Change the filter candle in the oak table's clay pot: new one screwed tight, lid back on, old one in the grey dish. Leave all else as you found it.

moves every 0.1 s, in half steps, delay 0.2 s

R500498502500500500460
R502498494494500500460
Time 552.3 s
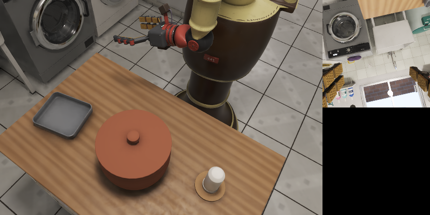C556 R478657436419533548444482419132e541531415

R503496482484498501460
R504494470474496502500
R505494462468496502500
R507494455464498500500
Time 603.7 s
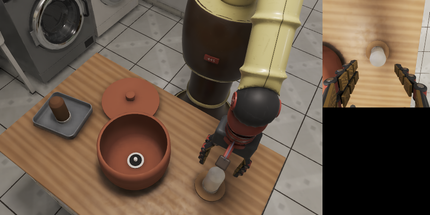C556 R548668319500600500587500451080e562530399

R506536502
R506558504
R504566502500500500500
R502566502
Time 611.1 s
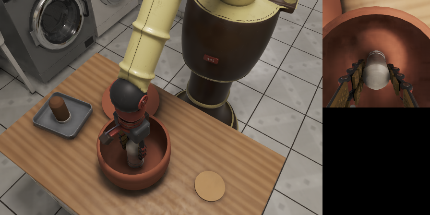C556 R488689339500600500570500429048e527544402

R502502502500546500500
R502502502500594502500
R502502504500614502500
R500502504500616500500
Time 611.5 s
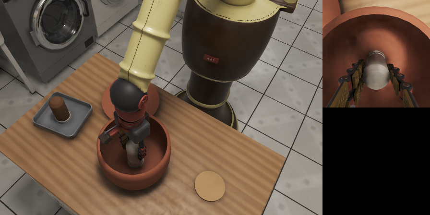C556 R488689339500600500562500421048e527544402

R500502504502616500500
R500502504502616500500
R502502504502616500500
R502502504502618500500
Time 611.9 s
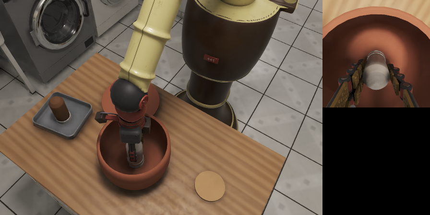C556 R488689338500600499484499401048e527544402

R502502506502618500500
R502502506502616500500
R502502506502616500500
R502502506502616500500
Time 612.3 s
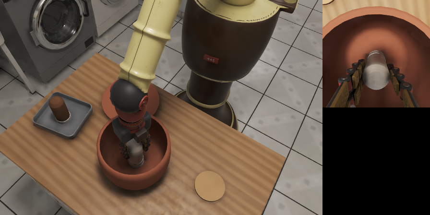C556 R488689338499600500416499446048e527545402

R502502506502618500500
R502500506502618500500
R502500506502616500500
R504500506500616500500
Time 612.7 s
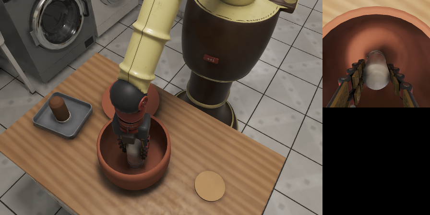C556 R487689338500600500403500526048e527545402

R504500506500616500500
R504500506502616500500
R504500504502616500500
R504500504502616500500
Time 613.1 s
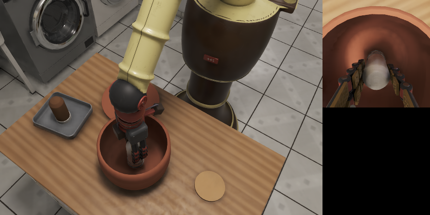C556 R487689338500600500455500589048e527545402

R504500504502616500500
R504500504502616500500
R504500504502614500500
R504500502502614500500
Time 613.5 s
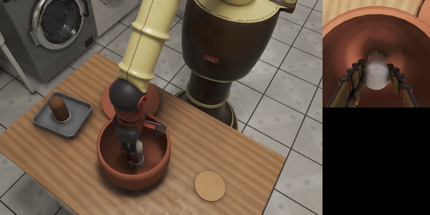C556 R487689339500600499536501593048e527545402

R504500502502616500500
R504500502502616500500
R504500502500616500500
R502500502500608500500
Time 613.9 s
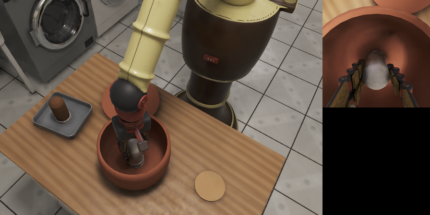C556 R487690339500600499589500546048e527545402

R502500502500570500500
hold
hold
hold
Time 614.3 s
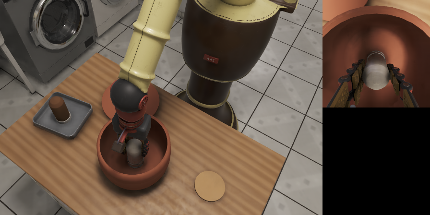C556 R488690339500600499594500467048e527545402

R502500502500500500514
hold
hold
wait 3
R500494502500500500500
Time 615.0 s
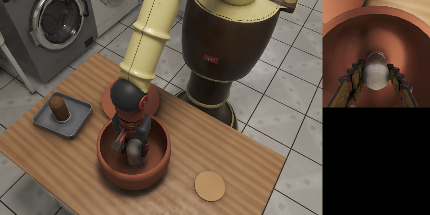C556 R488690339500600499594500465048e527545402

hold
R500496504500476500500
R500498502500430500500
R502498502500398498500
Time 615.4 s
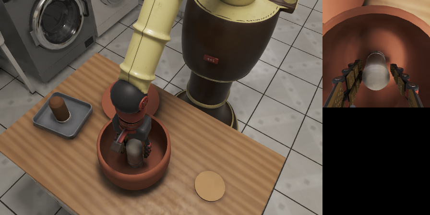C556 R488690339500600500594500465062e527545402

R502496502500386498500
R500496502498384500500
R500496502498384500500
R500496502500386500500
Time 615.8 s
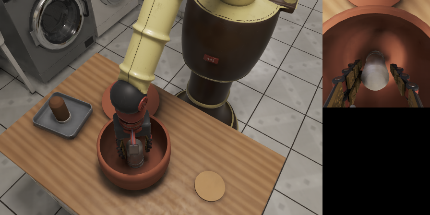C556 R488690339500600500596500527062e527545402

R500496502500386498500
R500496502500386498500
R500498502500384500500
R500498502500384500500
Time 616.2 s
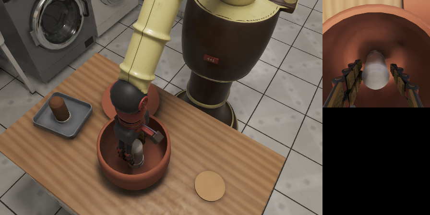C556 R488690339500600500544500590062e527545402

R502496502500386500500
R500496504500386498500
R500496504500386498500
R500498502498386498500
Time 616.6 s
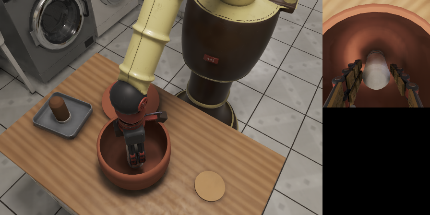C556 R488690339500600500463500593062e527546402

R502496502498384500500
R500496504500384500500
R500496502500386500500
R500498502500386500500
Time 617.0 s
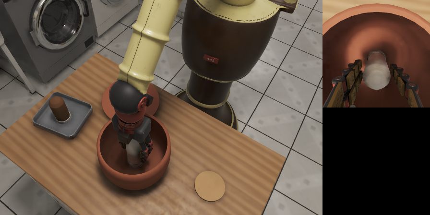C556 R488690339500600500406500535062e527546402

R502498502498386500500
R502496502498384500500
R500496502500384500500
R500496502500386500500
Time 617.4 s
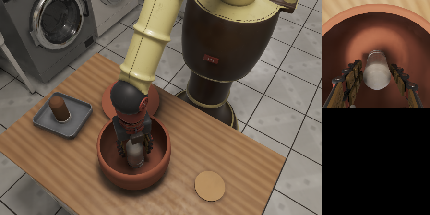C556 R488690339500600500411500454062e527546402

R500498502500386498500
R500496502500386498500
R500496502500384500500
R500496502498384500500
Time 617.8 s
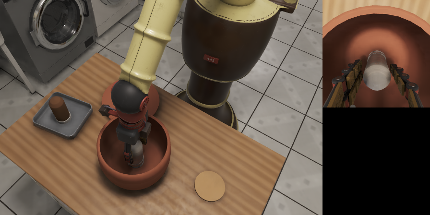C556 R488690339500600500474500403062e527546402

R502498502498386498500
R500496502500412498500
R500496502500454500500
hold
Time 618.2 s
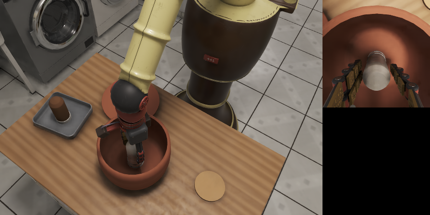C556 R488690339500600500555500416062e527545402

hold
R502496502500502500460
R500496502500500500460
R500498502500500500460
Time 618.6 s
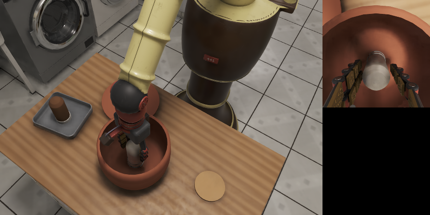C556 R488690339500600500571500429062e527545402

hold
Re489496485
R500496502500500500460
R500496502500500500460e493498486
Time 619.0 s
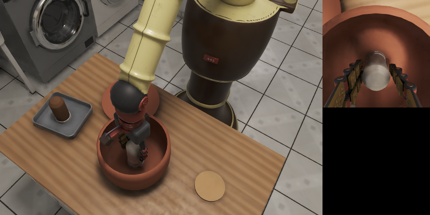C556 R488690339500600500570500429058e527546402

R500496502500500500490e491500489
R500496502500500500490e493506490
R500496502500500500490e496508494
Re496510494
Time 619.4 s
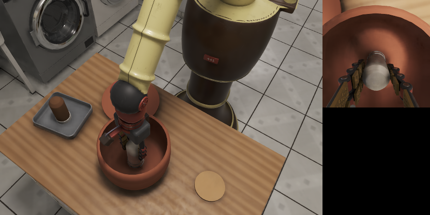C556 R488690339500600500570500429048e526545401

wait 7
R500494504
hold
hold
R500494504500546500500
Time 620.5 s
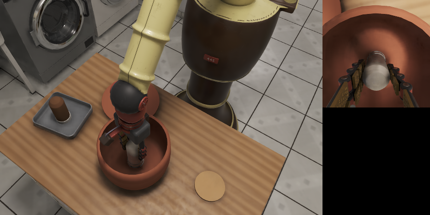C556 R488690339500600500570500429048e526544401

R500494504500592502500
R500494504500614502500
R500494504500616502500
R500494504500618502500
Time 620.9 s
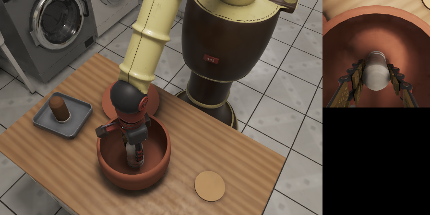C556 R488690339500600500536500407048e526544401

R500494504502616500500
R500494504502616500500
R500494506502616500500
R500496506502616500500
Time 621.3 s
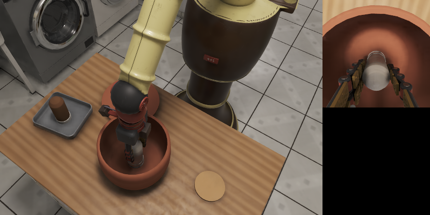C556 R488690338500600500455500411048e526544401

R500496506502616500500
R500496506502618500500
R503496508502618500500
R503496508502616500500
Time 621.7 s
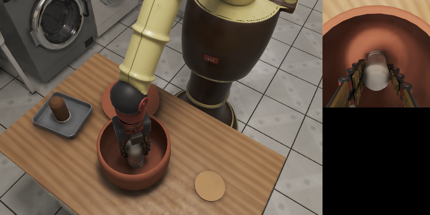C556 R488690338500600500403500474048e526544401

R503496508502616500500
R503496508502616500500
R504496506502616500500
R504496506502616500500
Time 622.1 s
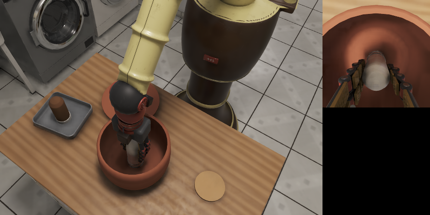C556 R487690338500600500416500555048e526545401

R504496506502616500500
R504496506502616500500
R504496506502616500500
R504496504502618500500
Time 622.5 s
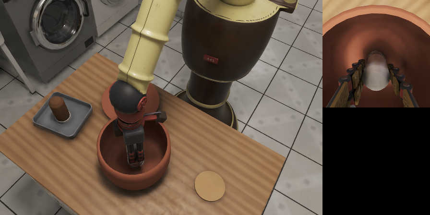C556 R487691339500600499484501599048e526545401

R504496504502618500500
R504496504502616500500
R504496504502616498500
R504496502502616498500
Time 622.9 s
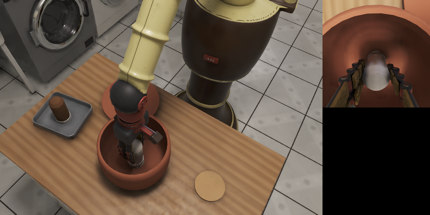C556 R487691339500600499563501578048e526545401

R504496502502616498500
R504496502502616498500
R502496502502608500514
R502496502500568498500
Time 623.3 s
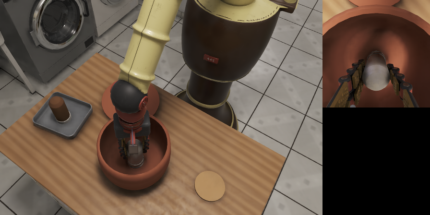C556 R487691339499600499600501505048e526545401

R502496502500526498500
hold
hold
R500496502500500500500
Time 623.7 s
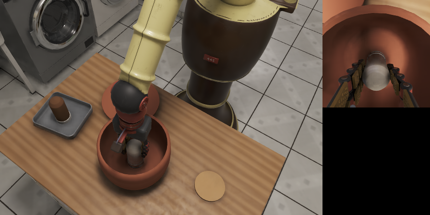C556 R488691339499600500594500465048e527545401

hold
hold
hold
hold
R502496502500454500500
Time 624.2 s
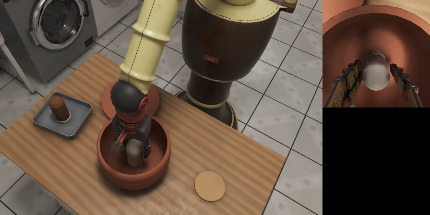C556 R488691339500600500594500465062e526545401

R502496502500406498500
R500496502500386498500
R500498504500386500500
R500498504498384500500
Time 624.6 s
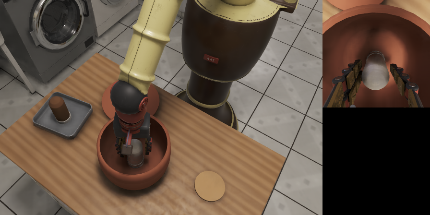C556 R488691339500600500600500496062e526545401

R502496502498384498500
R500496502500386498500
R500496502500386500500
R500498504500384500500
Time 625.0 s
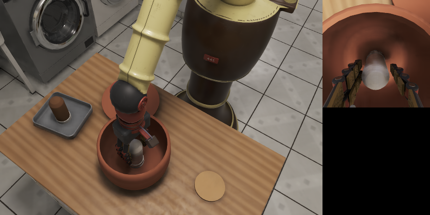C556 R488691339501600499562500579062e526545401

R502496504500384500500
R502496504500386500500
R500496502500386498500
R500498502500386498500
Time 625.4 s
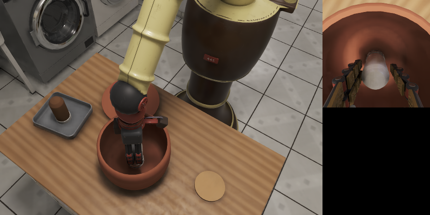C556 R488691339500600500483500599062e526545401

R500498502500386500500
R500496502498384500500
R500496502498384500500
R500496502500386500500
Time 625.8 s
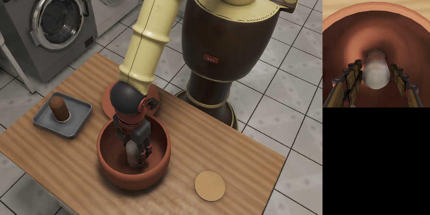C556 R488691339500600501422500562062e526546401

R502496502500386500500
R500496500500386498500
R500498502500386498500
R500498502500384500500
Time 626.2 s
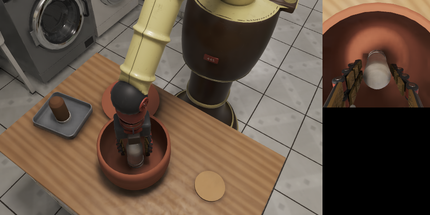C556 R488691339500600501401500484062e527545401

R500496502498384500500
R500494502498386500500
R500496502498386500500
R502498502500386500500
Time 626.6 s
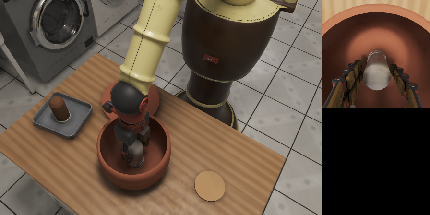C556 R488691339500600500455500411062e527546401

R502496502500384500500
R500496502500384498500
R500496502500394498500
R500496502500432500500
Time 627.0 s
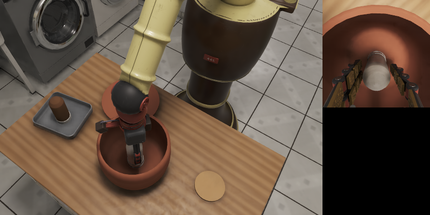C556 R488691339499600500536500407062e527545401

hold
R502496502500496500500
R500498504500500500460
R500498502500500500460
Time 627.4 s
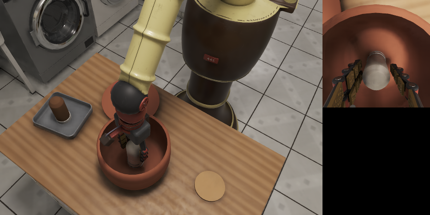C556 R488691339499600500570500429062e527545401

R500496502498502500460
hold
R500496504500500500500
hold
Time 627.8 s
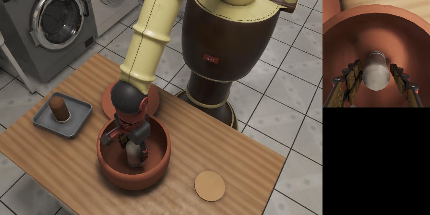C556 R488691339499600499570500429062e527545401

R502498502500500500460
R500496502500500500460
R500498502500500500490
R500498502500500500490
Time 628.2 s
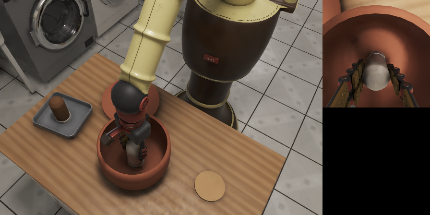C556 R488691339500600500570500429049e527545402

R500498502500500500490
hold
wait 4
R500498502500546500500
R500498502500592500500
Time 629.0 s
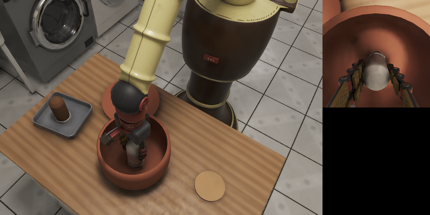C556 R488691339500600500570500429048e527546401

R500498502500614500500
R500498504500616500500
R500498504500616502500
R500498504502614502500
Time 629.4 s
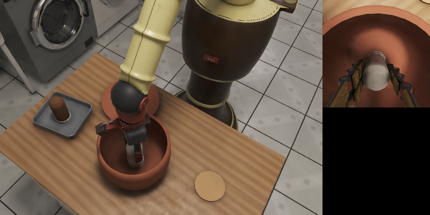C556 R488691339500600500525500403048e527546401

R500498506502614500500
R500498506502616500500
R500498506502616500500
R501498508502614500500
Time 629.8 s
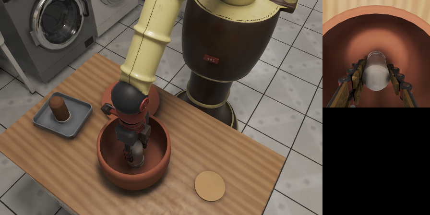C556 R488691338499600500445500417048e527546401

R501498508502614500500
R503498508502616500500
R503498508502616500500
R503498508502616500500
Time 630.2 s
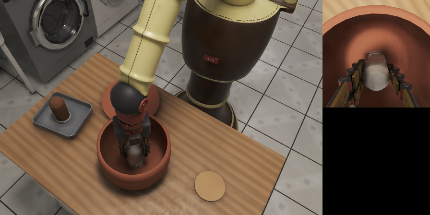C556 R488691338500600500401500485048e527546401

R505498508502614500500
R505498508502614500500
R505498508502616500500
R504498506502616500500
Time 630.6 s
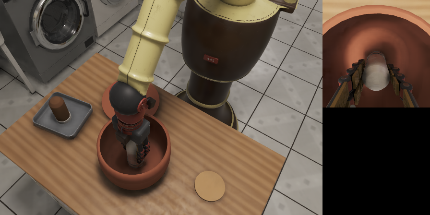C556 R487691338500600500417500555048e527546402

R506498506502614500500
R506498506502614500500
R506498504502616500500
R506498504502616500500
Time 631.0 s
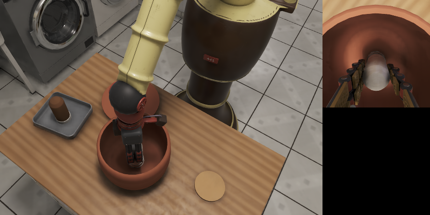C556 R487691339500600499495501600048e526546402

R506498504502614500500
R504498502502614500500
R504498502502616500500
R504498502502616498500
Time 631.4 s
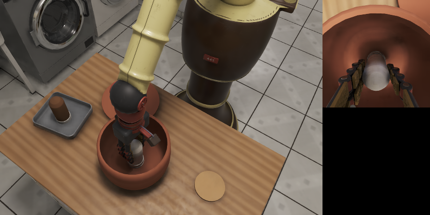C556 R487691339500600499563501577048e527546402

R504498502500614498500
R502498502500606500514
R502498502500570498500
hold
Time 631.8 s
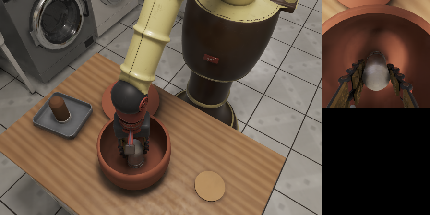C556 R488691339499600499600501495048e527546402

hold
hold
R500496502500500500500
hold
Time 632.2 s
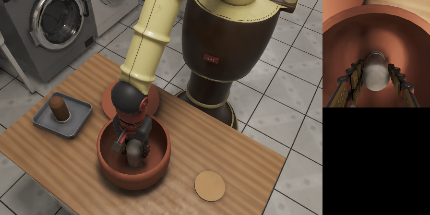C556 R488692339500600500594500465055e527546402

hold
R500496502500456500500
R500496502500412500500
R500496502500390498500
